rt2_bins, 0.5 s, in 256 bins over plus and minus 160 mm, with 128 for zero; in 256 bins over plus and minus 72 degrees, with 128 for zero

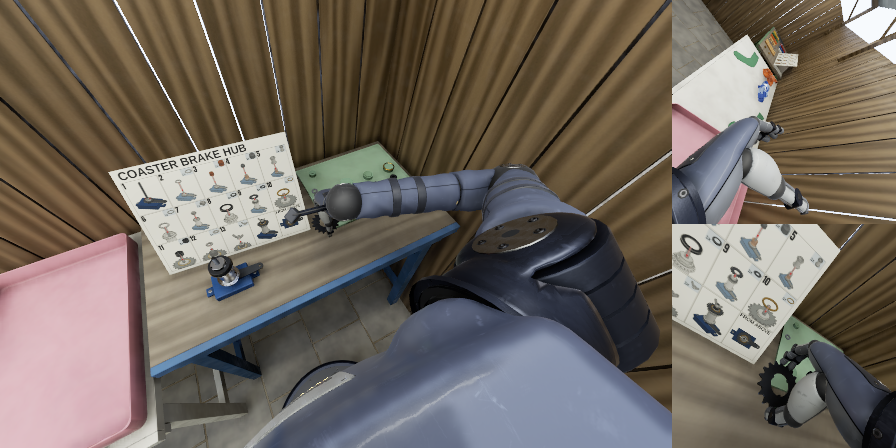R 455 -263 958, 1 -1 -100, 95 -33 2, 67, tips 15 5 124, 24 87 125, 6 87 125, -11 42 56, -22 42 51. L 476 443 1339, 100 1 7, -2 -92 40, 96, tips 15 12 123, 21 -106 124, 4 -106 125, -13 -107 122, -28 -104 102. Base. Head -36 55. Camera 108 -43 1518, 47 -34 -82, -59 -80 0

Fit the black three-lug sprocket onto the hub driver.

0 130 216 150 128 128 165 115 128 128 128 128 128 128 128 128 128 128 128 128 128 128 128 128 128 128 128 128 128 0 128 128 128 128 128 128 128 128 128 128 128 128 128 128 128 128 128 128 128 128
